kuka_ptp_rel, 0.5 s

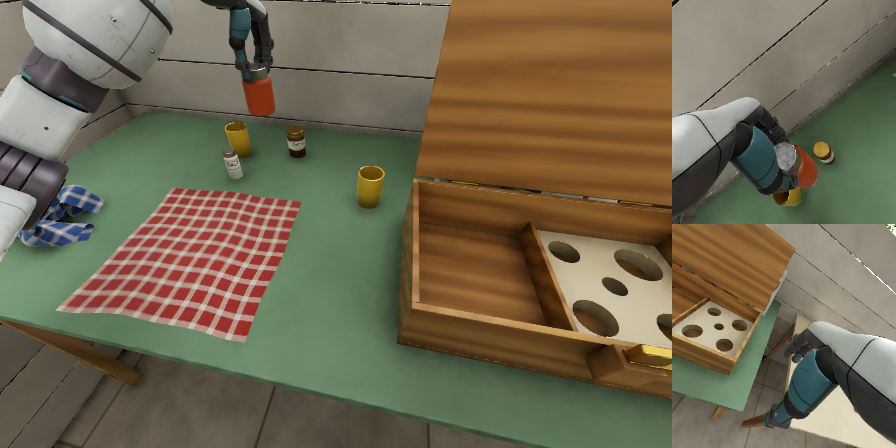R joints 135 116 -67 124 97 -82 12, 418 -595 280, 0 0 -100, 100 -4 0, 100, tips 21 -2 154, 30 118 154, 6 118 154. L joints 104 51 -35 91 58 -92 20, 855 402 244, 0 1 -100, -100 5 0, 46, tips 21 -18 153, 29 -85 155, 5 -84 154. Torso joints 292. Base. Camera 252 24 442, 66 21 -72, 30 -95 0

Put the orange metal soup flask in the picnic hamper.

R: PTP_REL {A1 -0.03, A2 0.01, A3 -0.08, A4 0.01, A5 -0.04, A6 0.07, A7 -0.01}
R: GRIP(100.2)
L: PTP_REL {A1 -2.33, A2 0.07, A3 0.11, A4 15.05, A5 3.02, A6 -4.09, A7 8.57}
L: GRIP(31.4)
